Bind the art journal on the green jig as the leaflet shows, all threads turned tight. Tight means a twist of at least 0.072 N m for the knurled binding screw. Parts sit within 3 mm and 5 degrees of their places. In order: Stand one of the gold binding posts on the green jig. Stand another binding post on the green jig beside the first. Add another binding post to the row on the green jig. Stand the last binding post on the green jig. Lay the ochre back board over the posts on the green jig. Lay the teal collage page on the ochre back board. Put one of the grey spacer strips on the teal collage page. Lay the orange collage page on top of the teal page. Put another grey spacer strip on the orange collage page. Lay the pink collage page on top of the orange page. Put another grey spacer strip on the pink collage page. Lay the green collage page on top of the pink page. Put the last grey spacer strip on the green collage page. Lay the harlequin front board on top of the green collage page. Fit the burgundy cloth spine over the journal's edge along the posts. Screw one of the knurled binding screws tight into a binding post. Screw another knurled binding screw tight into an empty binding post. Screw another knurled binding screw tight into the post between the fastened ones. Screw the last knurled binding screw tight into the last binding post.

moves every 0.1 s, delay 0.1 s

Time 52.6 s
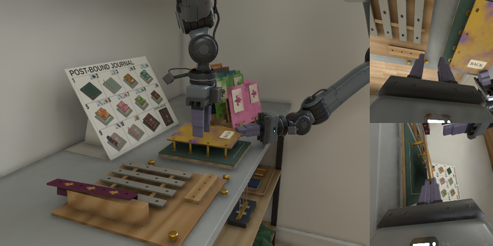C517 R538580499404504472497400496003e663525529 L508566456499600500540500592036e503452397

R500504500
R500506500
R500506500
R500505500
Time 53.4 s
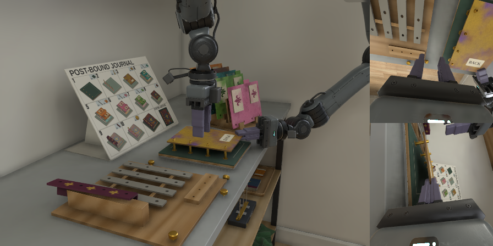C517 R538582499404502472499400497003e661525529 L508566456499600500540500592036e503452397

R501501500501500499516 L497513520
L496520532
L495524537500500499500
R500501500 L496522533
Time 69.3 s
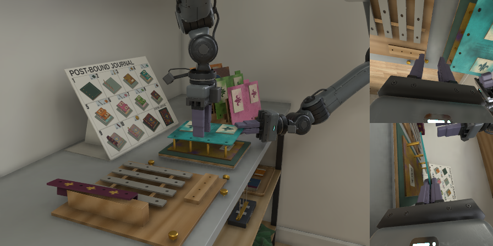C517 R537576499404498472503400496007e663524528 L509566456500600500540500592036e503452397

R504497508
R505497510
R504497509
R502498506
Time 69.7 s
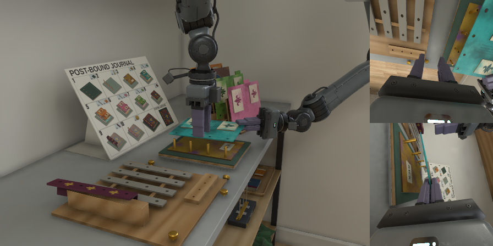C517 R539574502404498472503400496007e665524529 L509566456500600500540500592036e503452397

R501499503
hold
hold
hold
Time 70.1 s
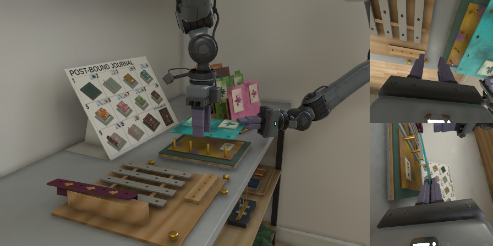C517 R539574504404498472503400496007e665523530 L509566456500600500540500592036e503452397

hold
R498502497
R496504493499500501500
R495505489
R495507488500500502500
R497507492
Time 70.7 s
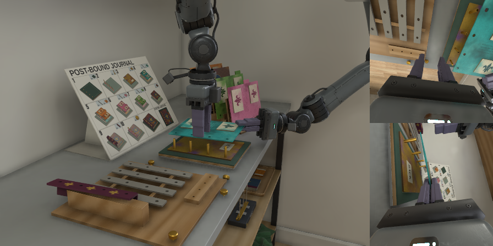C517 R538575501404497473504400497007e663524529 L509566456500600500540500592036e503452397

R498504497
R500502500
hold
hold
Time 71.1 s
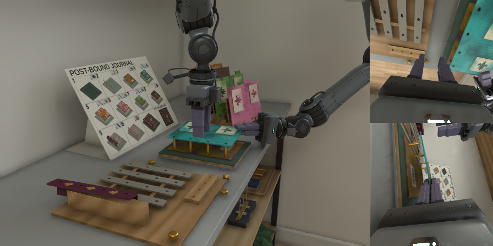C517 R537577499404496473505400497007e660525528 L509566456500600500540500592036e503452397

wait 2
R500501500499500500500
R500503500
R499503500
R498502500
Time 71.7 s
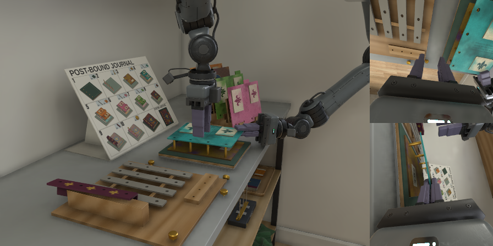C517 R537578499404496473505400498007e660525528 L509566456500600500540500592036e503452397

R499501499
R501500499
R502500500
hold
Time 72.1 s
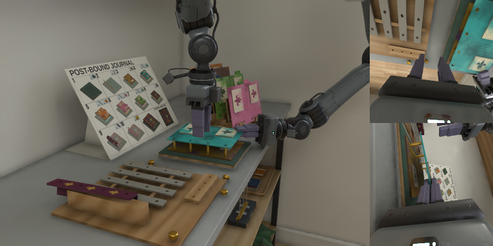C517 R537579498404496473505400498007e659525527 L509566456500600500540500592036e503452397

R500500502
hold
R499500500
R498500499
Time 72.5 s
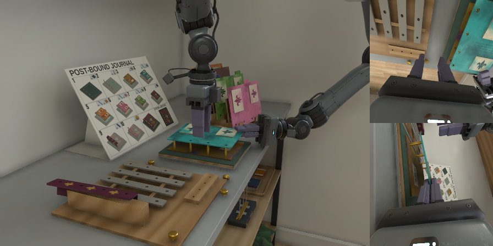C517 R537579499404496472505400498007e660525528 L509566456500600500540500592036e503452397

R499500499500501501500
R501500499
hold
R501500501500500500500
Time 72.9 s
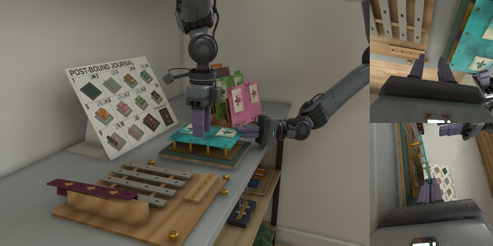C517 R537579498404495473506400498007e659525527 L509566456500600500540500592036e503452397

hold
R500501500
R499503500
R499504500
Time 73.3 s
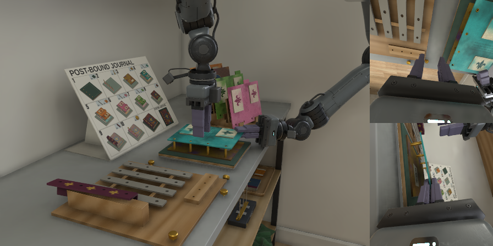C517 R537580499404496473505400498007e659525527 L509566456500600500540500592036e503452397

R500503500
hold
R500500500
hold
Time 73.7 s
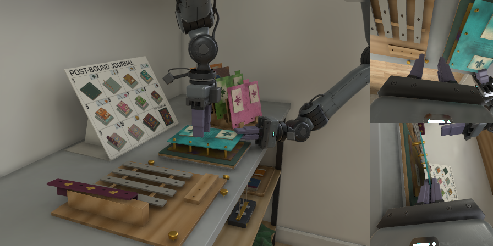C517 R537581499404495473505400498007e658526527 L509566456500600500540500592036e503452397

hold
L499506509
R500500500500500500512 L497513520
L495520532
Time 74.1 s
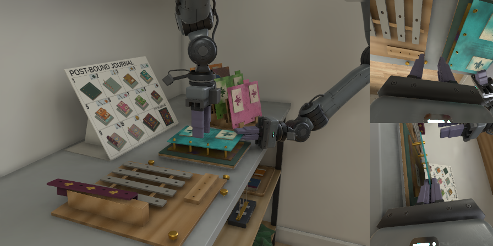C517 R537581498404496473505400498007e658526527 L508568459500600500540500592036e503453399

L494525537e498517541
L495522533501501500500e500514537
L496516524e502512525
L498514512
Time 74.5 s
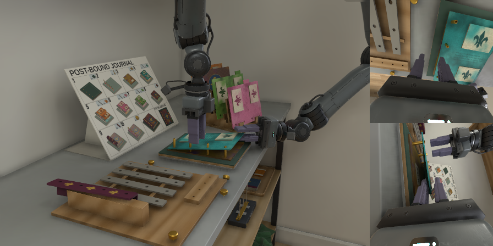C517 R537581499404496473505400498019e658526527 L506577473500600500541500591036e502460415

L500513504
R499501500501500498500 L500513499
R498503500501500495500 L499512499
R498506500502500492500 L500512500
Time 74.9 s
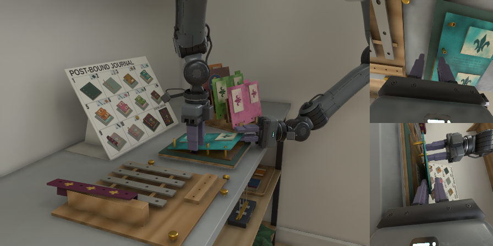C517 R537581499404499473502400497019e659525527 L505584475500600500541500591036e503465419

R500508500503500491500 L500512500
R505506502502501492500 L500508500
R512503503501501495500 L500504500
R518502504 L500502500
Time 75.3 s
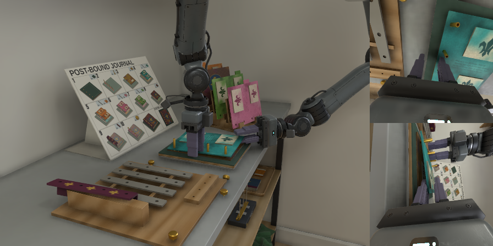C517 R538584499404510474491401494019e662524526 L505588475500600500541500591036e504467420

R519501505 L500502500
R514500504 L500502500
R509500502 L500502500
R504500501 L500502500
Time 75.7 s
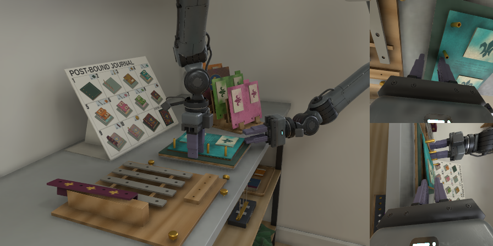C517 R545584501404511474490401494019e667522527 L505589475500600500541500591036e504468420

hold
hold
R505495503501498500500 L500496500
R512488507503495502500 L500491500
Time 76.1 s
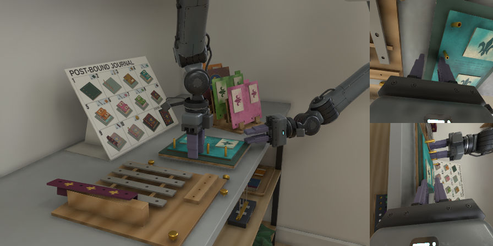C517 R546584501404511474490401494019e668522528 L505589475500600500541499591036e504468420

R521481515506489506500 L498484499
R527476523510483511500 L495480496
R528477532513477514500 L488481490
R526482538515473516500 L480485482
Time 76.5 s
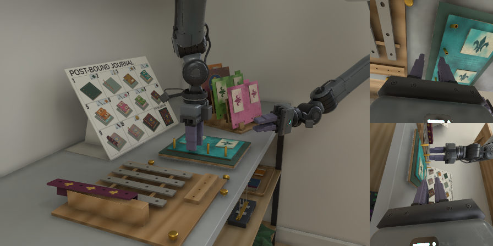C517 R556575509410505456504402481019e674518542 L504581473500600501541499591036e503464417

R526487544515471515500 L469492473e498487478
R528490547514472512500 L464498467
R532487549512475510500 L465500468e502499476
R535482548511478508500 L470501471e503504480
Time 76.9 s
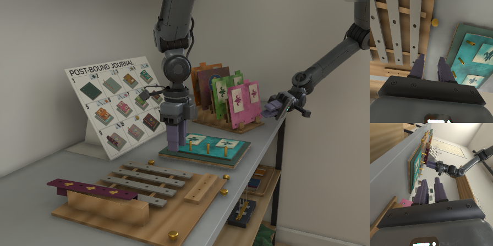C517 R568569529435502424534412468019e667508576 L490578461500600501541499591036e502459408

R534477547510481506500 L479502479
R529474547509484505500 L486501487
R518472549509488505500 L493501494
R506471551509491505500 L498500498
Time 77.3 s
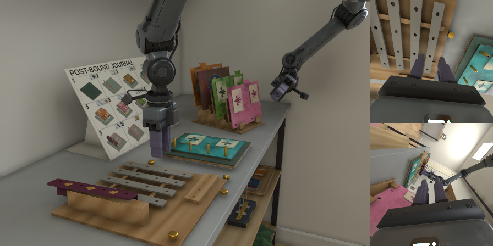C517 R582559550457510410550420467019e661489596 L482579453500600501541499591036e503460402

R495472553510493506500
R486474554510494507500
R481479551510495508500
R479483547511497508500
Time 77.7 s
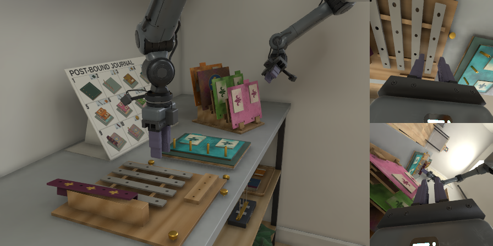C517 R578547573464521409561431461019e653476606 L482579452500600500541500591036e503460401

R474486546513497510500
R468489548517497512500
R459492547520498511500e465484506
R455496544522499509500e469483504
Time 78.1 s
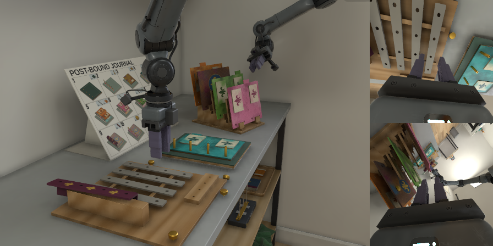C517 R566542594463535414572453450019e638470610 L481579453500600500541500591036e503460401

R453498540522501506500e471488502
R454502537520503502500e470492499
R463505530516504499500
R475505521511503499500
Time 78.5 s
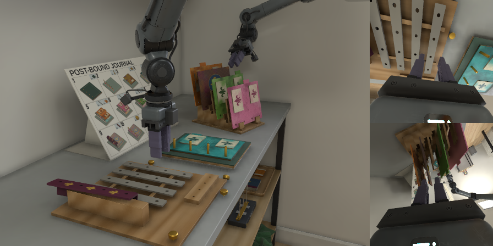C517 R546541611459557429574475438019e624464611 L482579453500600500541500591036e503460401

R487504511506502499500
R494502504
hold
hold
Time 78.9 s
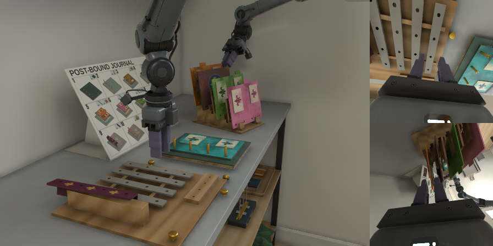C517 R541542615458563434572479434019e618464610 L482579453500600500541500591036e503460401

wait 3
R496499496 L497509502
R492497492501500499500 L494518503500499500500
R490495492 L494522503
R491496492 L493521503
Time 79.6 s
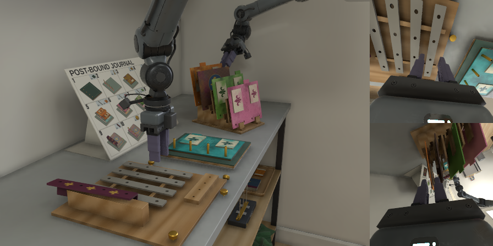C517 R539542614458563435572479434019e619464610 L480583453500600500540500591036e504462404

R491502491 L496517502
R493508490 L499512501500500500478
R494509490
R495508491
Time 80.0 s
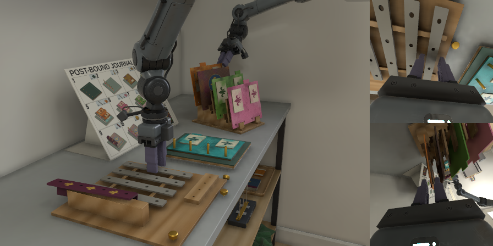C517 R536542610459564435572479434019e618465610 L478590454501600500540500592036e504468408

R495506493 L500500500
R497505496
R498503498
hold
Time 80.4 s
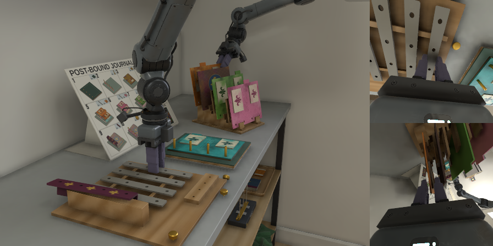C517 R534545606459563435572479434019e618467609 L478591454500600500540500592023e504468408

hold
R500499500500501500481
hold
R501500500
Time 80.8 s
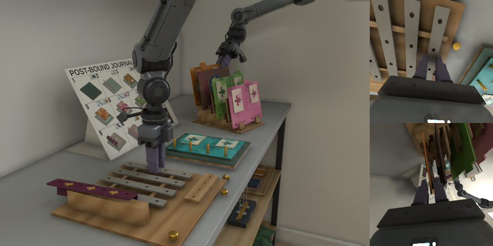C517 R533545606458563435572479433019e618467609 L478591454500600500540500592023e504468408

hold
hold
hold
R499501502
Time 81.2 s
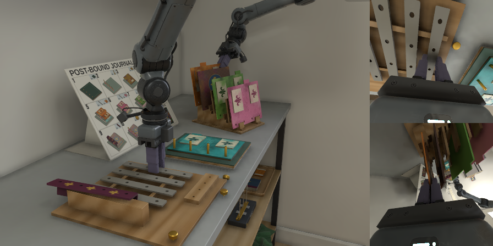C517 R534545606459563434572478434008e618467609 L478591454500600500540500592023e504468408

R498501502501501501500
hold
hold
R498496503 L500497500
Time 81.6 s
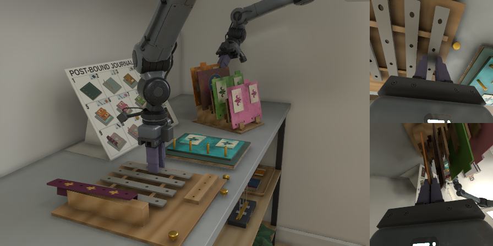C517 R534545606459563434572478435008e617467609 L479591454500600500540500592023e504468408

R497489504 L500493501
R494475506 L504487505
R491461508 L511482509
R489449511 L522480517
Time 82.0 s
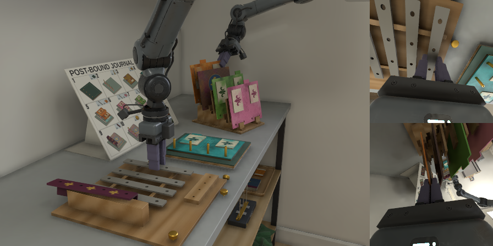C517 R533540606460563434572478435008e618465610 L480588454500600500540500592023e504466407

R488442512 L533481525
R488441511e503472505 L540483531
R489446510e503468504 L542485531e497496517
R495460506e499473502 L536491527
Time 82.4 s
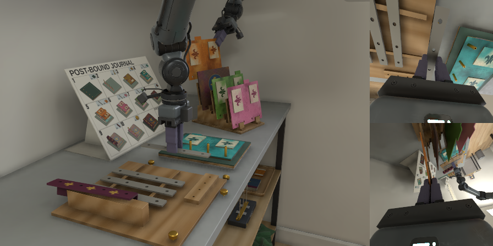C517 R529516610458564435572479434007e618454612 L493579465500600500540500592023e503463408

R496474503e497482501 L526498522
R498488501e498491500 L516503514
L508505508
R499500499
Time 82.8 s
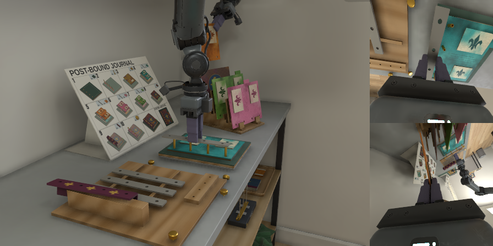C517 R527504612458564435572479433007e617446613 L505577475500600500540500592023e503463415

hold
hold
hold
hold
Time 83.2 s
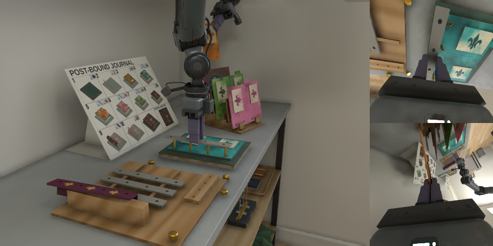C517 R527504612458564435572479433007e617446613 L506578475500600500540500592023e503464416

L502501506
L504502511499500500500
L506503513
L505504511
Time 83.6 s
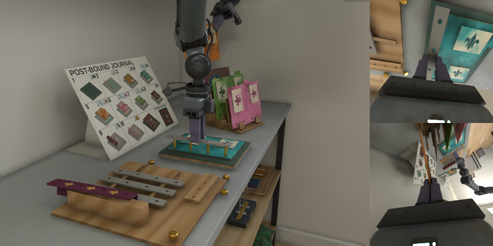C517 R527504612458564435572479433007e617446613 L507579478501600499540500592023e503465419

L502504506
L500503502
L499502500
L500502500
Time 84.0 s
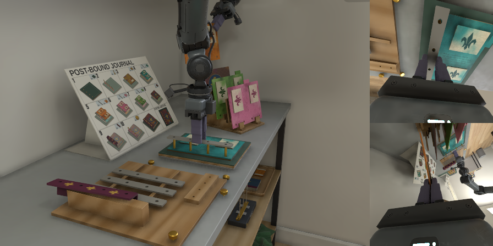C517 R527504612458564435572479433007e617446613 L508580481500600499540500592023e504466422

hold
L501501499500499500500
hold
L501500500500501500500
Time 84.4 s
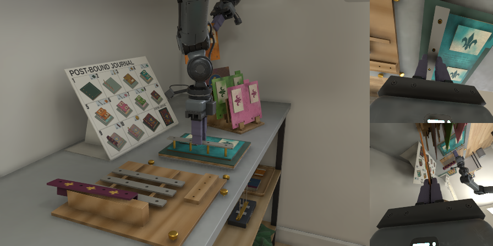C517 R527504612458564435572479433007e617446613 L508581480500600499539500592023e504467422

L500500501
L499500501
hold
L499501500500499500500
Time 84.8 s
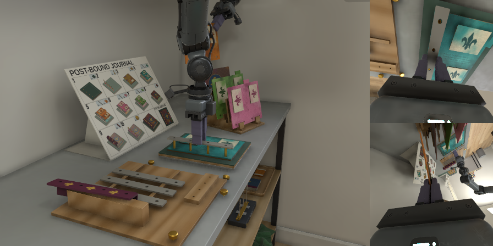C517 R527504612458564435572479433007e617446613 L508581481500600499540500591023e504467422

L500507500
L500512500
L500513500
L500512500
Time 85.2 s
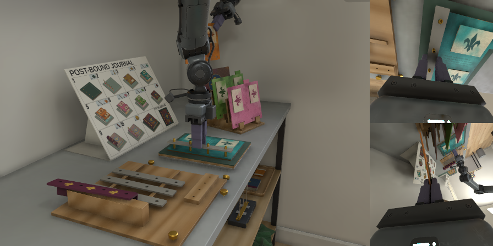C517 R527504612458564435572479433007e617446613 L508585481501600499540500592023e504469423

L500510500
L500507500
L500504500
hold
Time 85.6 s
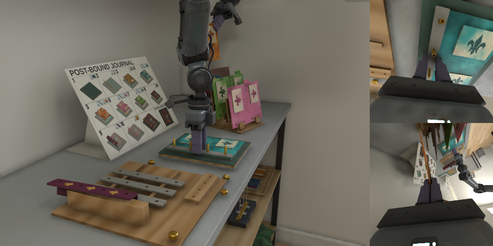C517 R527504612458564435572479433007e617446613 L508588481500600499540500592023e505472424

hold
R501501492496502498500 L500501500500500499513
R503502481491504494500
R506505466484507489500
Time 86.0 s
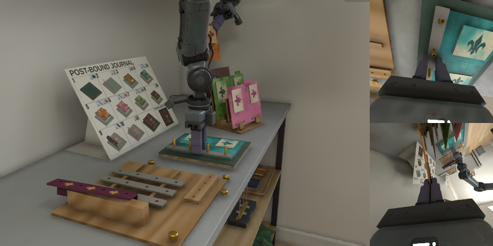C517 R527504609458562433569474433007e618446613 L508588481501600500540500592023e505472424

R508506453478509484500
R509507443474509480500
R509508439472510479500
R507511437473511480500 L500496500
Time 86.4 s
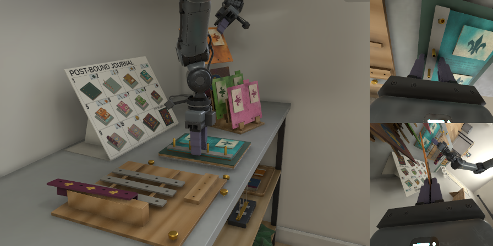C517 R530507588463548420549437440007e625455613 L508589481501600500540500592036e505472424

R505513439476512483500 L501491499
R501515441480514488500e532525493 L500483496
R498518444484516492500 L499477491
R495519444486517495500 L500473480
